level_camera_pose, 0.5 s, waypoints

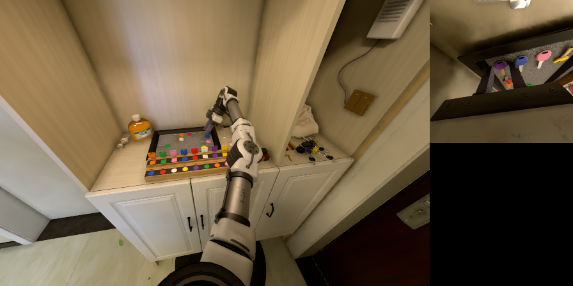R -47 432 667, -51 86 -7, 14 1 -99, 34. Base. Head -12 38. Camera 456, 0 61 79, 100 0 0
R488608417449586493514501401034 B500500500 E500500

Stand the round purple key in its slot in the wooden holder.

R488608417450586493515501401000
